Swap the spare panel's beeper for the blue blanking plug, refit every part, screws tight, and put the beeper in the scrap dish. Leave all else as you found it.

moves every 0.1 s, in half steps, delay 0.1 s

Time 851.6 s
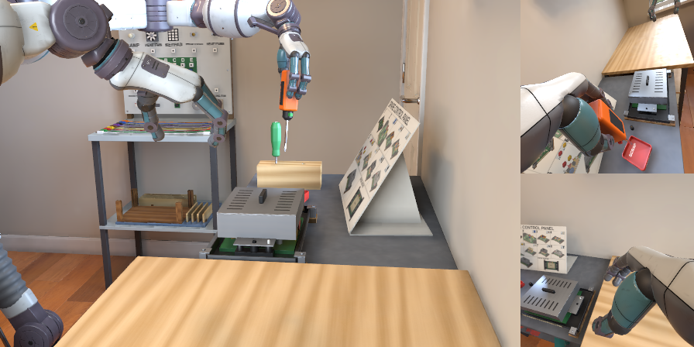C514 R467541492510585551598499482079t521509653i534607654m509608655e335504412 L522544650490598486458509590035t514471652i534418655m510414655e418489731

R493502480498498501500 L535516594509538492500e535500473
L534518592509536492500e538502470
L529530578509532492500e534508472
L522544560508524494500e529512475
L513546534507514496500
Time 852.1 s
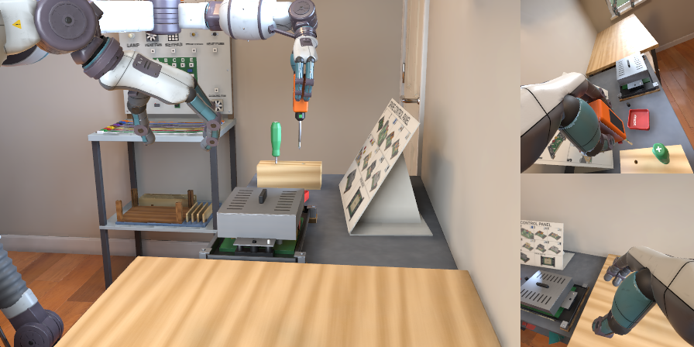C514 R465541486508586550599500484079t521509653i534607654m509608655e331501411 L531549674495600494488505599035t514471652i534418655m510414655e426491725

L506538513
L500522500
R499500498 Lt505469491i498515495
L499498498
hold
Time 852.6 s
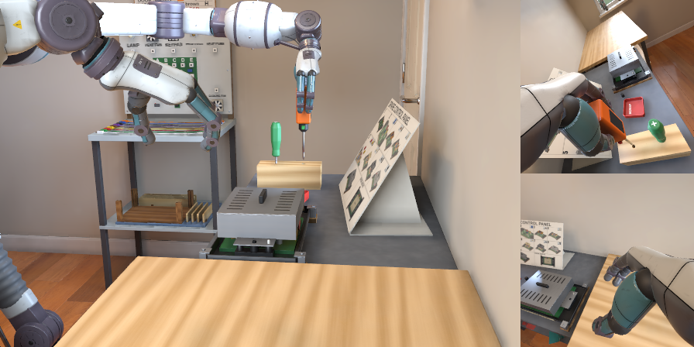C514 R465541486508586550599500484079t521509653i534607654m509608655e332501411 L532558679496600497494502600035t514471652i534418655m510414655e428494723

L500500500500502500500
L500504503500504500500
L500508503500506500500
L500518503501506502500
L500528503
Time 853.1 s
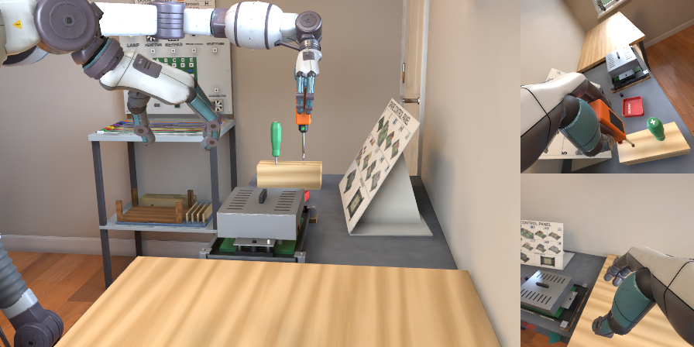C514 R465541486508586550599500484079t521509653i534607654m509608655e332501411 L532559679496600498497502600035t514471652i535418655m511414655e429494722

L498544501
L500554500
L500556500e503518495
L500552500e503514495
L499540498e502512496
